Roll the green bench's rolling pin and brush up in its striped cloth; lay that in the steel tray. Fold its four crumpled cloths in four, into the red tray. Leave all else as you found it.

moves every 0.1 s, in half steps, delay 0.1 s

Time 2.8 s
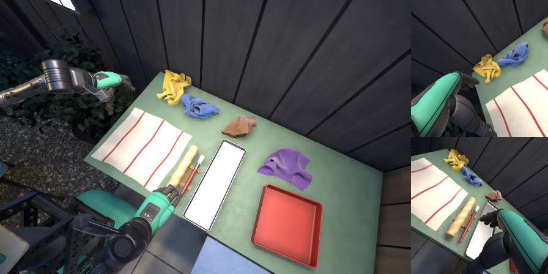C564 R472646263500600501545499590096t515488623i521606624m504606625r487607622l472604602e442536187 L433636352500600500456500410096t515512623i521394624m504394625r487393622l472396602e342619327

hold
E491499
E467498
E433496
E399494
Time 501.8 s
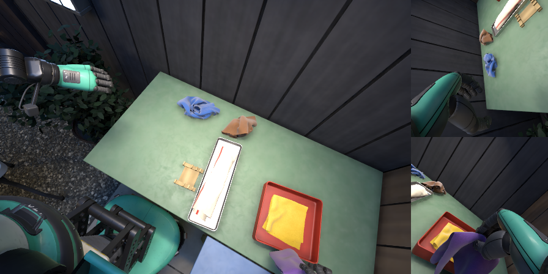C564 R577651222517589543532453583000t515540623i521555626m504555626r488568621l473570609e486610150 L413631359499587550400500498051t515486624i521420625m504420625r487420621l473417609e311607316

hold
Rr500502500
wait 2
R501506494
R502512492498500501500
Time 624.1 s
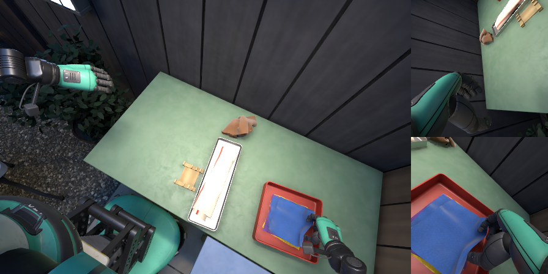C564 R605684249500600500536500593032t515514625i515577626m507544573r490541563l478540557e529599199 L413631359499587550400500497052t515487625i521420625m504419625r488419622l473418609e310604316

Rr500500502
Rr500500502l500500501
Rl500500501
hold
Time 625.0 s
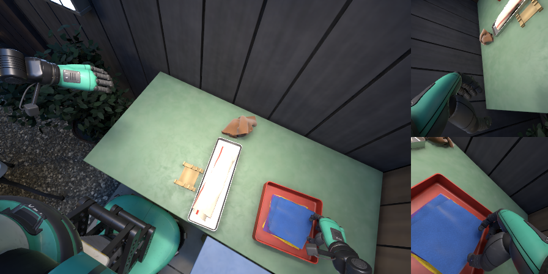C564 R606681249500600500537500593034t515513624i515580626m507544574r490541566l479539559e529599199 L413631359499587550400500497052t515487625i521420625m504419625r488419622l473418609e310604316

R496454501
R489450505
R483452507
R478460507
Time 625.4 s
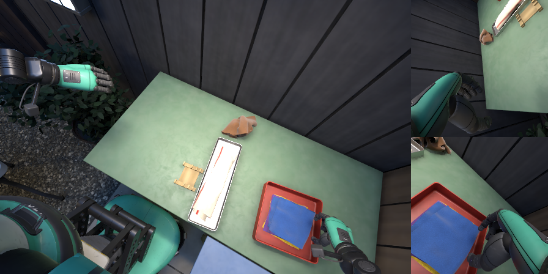C564 R605672249501600501537499593034t515513624i515580626m507544574r490541566l479539559e528594193 L413631359499587550400500497052t515487625i521420625m504419625r488419622l473418609e310604316

R480470506
R485478506
hold
hold
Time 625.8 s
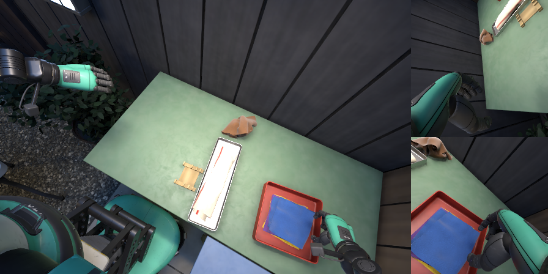C564 R601666251501600501537499593034t515513624i515580626m507544574r490541566l479539559e526591187 L413631359499587550400500497052t515487625i521420625m504419625r488419622l473418609e310604316

hold
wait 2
Rt500498501i500504501m499500504r500499501
Rt500490501i502512501m499503520r500498512l501498505
Rt500481501i504520500m498524542r498509538l501500526
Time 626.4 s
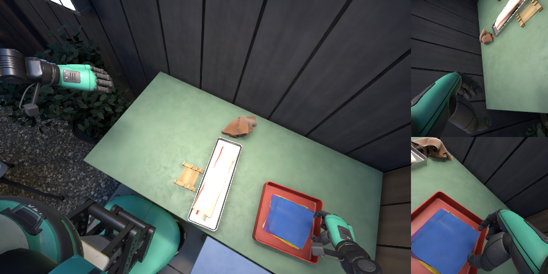C564 R601666251500600501537499593035t515512624i515581626m506544575r490540567l479539559e526590187 L413631359499587550400500497052t515487625i521420625m504419625r488419622l473418609e310604316

Rt500480498i505519498m498548543r497540553l497523546
Rt500485497i504512497m499557527r496564539l492558538
Rr499549517l492561515
Rt500497499m500518500r501524500l497537498
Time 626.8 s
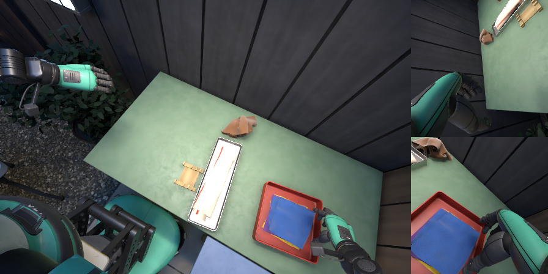C564 R601666251500600501537499593090t515491624i520602625m504588625r487576622l475563607e526591187 L413631359499587550400500497052t515487625i521420625m504419625r488419622l473418609e310604316

Rr501512498l500513495
Rm500502500l501504498
R498498501t500506501i500501499m500498500r500501499l500499500
R493492507500498500500t500513502i500496500m500492500r500491500l500496502
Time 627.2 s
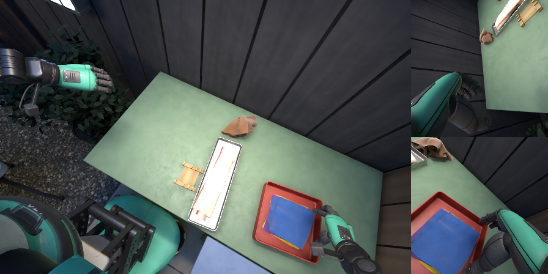C564 R601666251500600501537499593096t515488623i521601626m504606625r487605622l473600605e526591187 L413631359499587550400500497052t515487625i521420625m504419625r488419622l473418609e310604316

R486482515502496499500t500517501i500492499m500488500r500489500l500492504
R474472525504494499500t500514500m500488500r500489500l500489503
R463462535506492498500t500511500i501496498m500488500r500489500l500489502
R453458549506488498500t500507500i501494499m500488500r500489500
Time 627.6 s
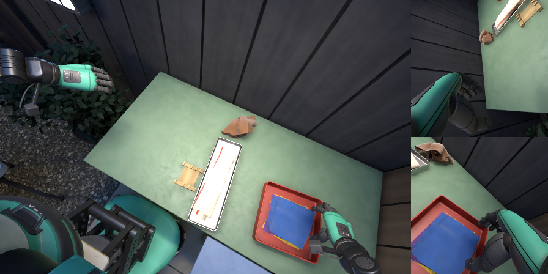C564 R598663254501600502535498594073t515505624i520592626m504594625r488594622l473590609e526589185 L413631359499587550400500497052t515487625i521420625m504419625r488419622l473418609e310604316

R449458556508486497500t500506500i500489500m500490500r500490500l500497500
R446468563509484499500t500506500i500498500m500501500r500497500l500502500
R447478565509484499500t499500500i500499500m500499500r500499500l500499500
R447490568510486500500t500499500i500499500r500499500
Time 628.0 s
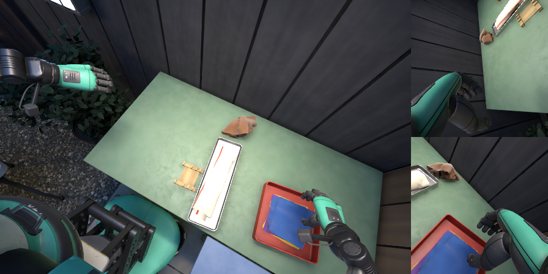C564 R588655265502600508526492596055t515513624i521584625m504583625r488582622l473584609e524588182 L413631359499587550400500497052t515487625i521420625m504419625r488419622l473418609e310604316

R449498571513486501500t500504500i500494500m500496500
R448504574516486502500t500501500i500499500m500499500
R451506577516484502500t500501500i500499500
R453508577516484502500t500498500i500499500m500499500
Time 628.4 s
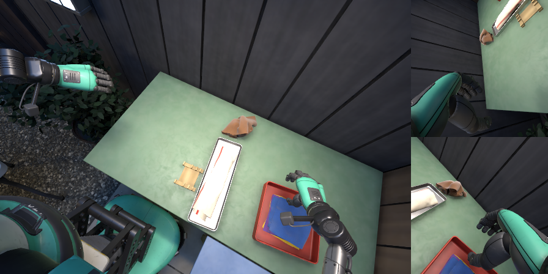C564 R579654278501599515517485597052t515515624i521582625m504582625r488581622l473583609e526589185 L413631359499587550400500497052t515487625i521420625m504419625r488419622l473418609e310604316

R455510579516486502500i500498500
R456512578516488502500
R461514577517488503500
R463520578517490503500e511518548
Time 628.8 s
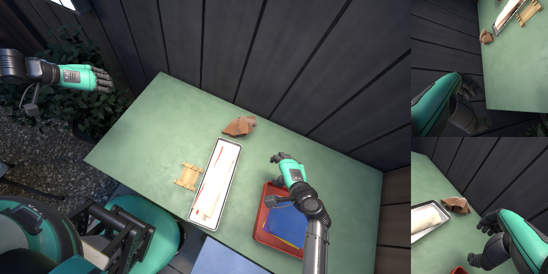C564 R568656297498596526506474596052t515514624i521581625m504581625r488581622l473583609e528592193 L413631359499587550400500497052t515487625i521420625m504419625r488419622l473418609e310604316

R467528576518492502500e510522554
R472528572518492502500e505530550
R475528563514494503500e500542546
R483524550511496502500e496542537
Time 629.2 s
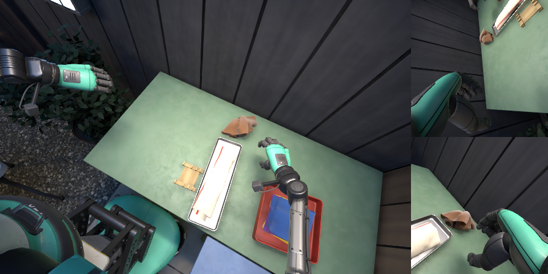C564 R561661313494592538500462593052t515514624i521581625m504581625r488581622l473583609e530597203 L413631359499587550400500497052t515487625i521420625m504419625r488419622l473418609e310604316

R488516535508498502500e495534525
R493510519506498501500
hold
hold
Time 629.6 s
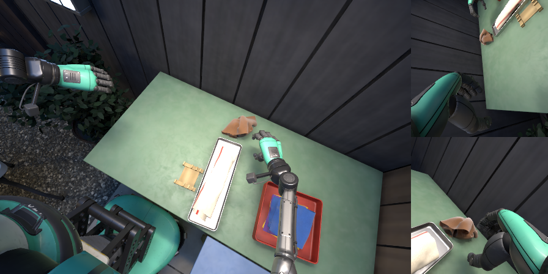C564 R558665322491590543498457590052t515514624i521581625m504581625r488581622l473583609e529604210 L413631359499587550400500497052t515487625i521420625m504419625r488419622l473418609e310604316

hold
hold
R501506504502502499500t500501500r500497500l500498500
R500514510506502498500t500505500i500497500m500499500
R498524516509504499500t500502500i500498500m500498500e491536508
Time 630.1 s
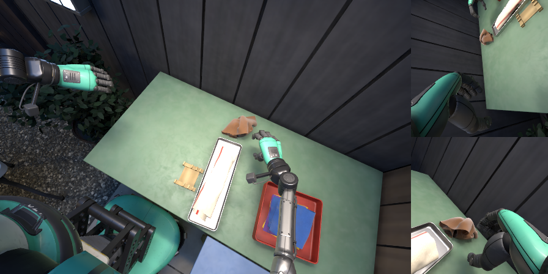C564 R558665322492590543498456590052t515514624i521581625m504581625r488581622l473582609e529605210 L413631359499587550400500497052t515487625i521420625m504419625r488419622l473418609e310604316

R496532519512506499500t500504500i500498500e487548509
R497538524514506500500t501509499i500495500m500496500e481558515
R497540531516508499500t500499500i500499500m500499500e476564521
R498540536516510499500e472566526
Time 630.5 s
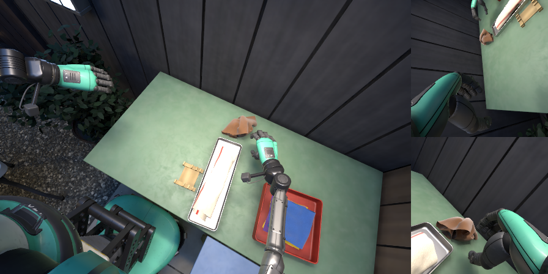C564 R558671326494586551501449586044t515519624i521577625m504578625r488578622l473581609e527613212 L413631359499587550400500497052t515487625i521420625m504419625r488419622l473418609e310604316

R496538537513510498500e467564530
R495532535511508498500e467556530
R492526532509508496500e469546529
R495518525508508497500e474536522
